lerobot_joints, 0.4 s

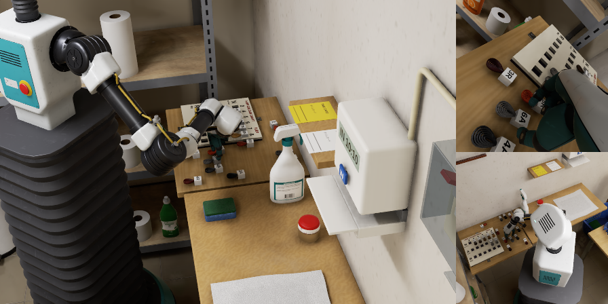R joints -15 47 107 74 -58 -49, 348 -340 863, 3 3 -100, 61 79 4, 22, tips 15 21 124, 15 73 126, 6 44 74, -10 41 66, -21 40 60. Torso joints 454. Base. Camera -1058 -1338 2092, 67 46 -58, 53 -85 -5
{"j1.pos": -14.8, "j2.pos": 47.4, "j3.pos": 106.9, "j4.pos": 73.8, "j5.pos": -58.1, "j6.pos": -48.7, "grip.pos": 23, "thumb_x.pos": 15.2, "thumb_y.pos": 21.0, "thumb_z.pos": 124.2, "index_x.pos": 15.0, "index_y.pos": 72.5, "index_z.pos": 125.7, "middle_x.pos": 6.3, "middle_y.pos": 43.6, "middle_z.pos": 74.0, "ring_x.pos": -9.8, "ring_y.pos": 40.5, "ring_z.pos": 65.7, "little_x.pos": -21.3, "little_y.pos": 39.5, "little_z.pos": 59.6, "t1.pos": 453.6, "forward.pos": 0.0, "left.pos": 0.0, "turn_left.pos": 0.0}

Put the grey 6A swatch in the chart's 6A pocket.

{"j1.pos": -13.3, "j2.pos": 44.5, "j3.pos": 104.0, "j4.pos": 73.0, "j5.pos": -59.5, "j6.pos": -52.0, "grip.pos": 16, "thumb_x.pos": 15.2, "thumb_y.pos": 25.0, "thumb_z.pos": 124.2, "index_x.pos": 15.0, "index_y.pos": 66.5, "index_z.pos": 125.7, "middle_x.pos": 6.3, "middle_y.pos": 43.6, "middle_z.pos": 74.1, "ring_x.pos": -9.8, "ring_y.pos": 40.2, "ring_z.pos": 65.0, "little_x.pos": -21.2, "little_y.pos": 39.5, "little_z.pos": 59.8, "t1.pos": 453.6, "forward.pos": 0.0, "left.pos": 0.0, "turn_left.pos": 0.0}
